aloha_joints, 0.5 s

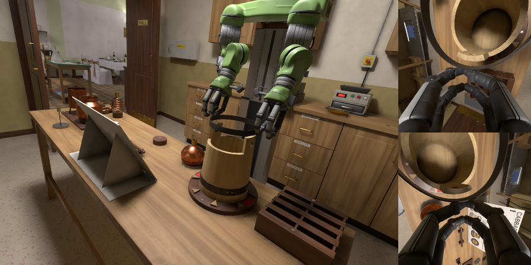R joints -40 7 63 42 19 -111 73, 566 119 282, 45 0 -89, 89 0 45, 0, tips 17 -3 145, 18 6 145, -18 3 145, -18 -6 145. L joints 21 -10 60 74 51 -122 24, 564 342 282, 45 1 -90, -90 0 -45, 0, tips 18 3 145, 18 -6 145, -18 -4 146, -18 4 145. Torso joints 772. Base. Camera 1152 587 484, -71 -62 -35, -68 72 11
[0.365, -0.179, 1.040, 1.294, 0.885, -2.122, 0.426, 0.00, 0.018, 0.003, 0.145, 0.018, -0.006, 0.145, -0.018, -0.004, 0.146, -0.018, 0.004, 0.145, -0.705, 0.116, 1.108, 0.730, 0.331, -1.932, 1.268, 0.00, 0.017, -0.003, 0.145, 0.018, 0.006, 0.145, -0.018, 0.003, 0.145, -0.018, -0.006, 0.145, 0.772, 0.000, 0.000, 0.000]

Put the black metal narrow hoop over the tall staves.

[0.408, -0.171, 0.960, 1.261, 0.929, -2.021, 0.319, 0.00, 0.019, -0.028, 0.122, 0.018, 0.038, 0.108, -0.018, 0.040, 0.108, -0.018, -0.039, 0.108, -0.674, 0.047, 1.058, 0.785, 0.335, -1.768, 1.176, 0.00, 0.019, 0.028, 0.123, 0.018, -0.038, 0.109, -0.018, -0.041, 0.108, -0.018, 0.037, 0.110, 0.772, 0.000, 0.000, 0.000]
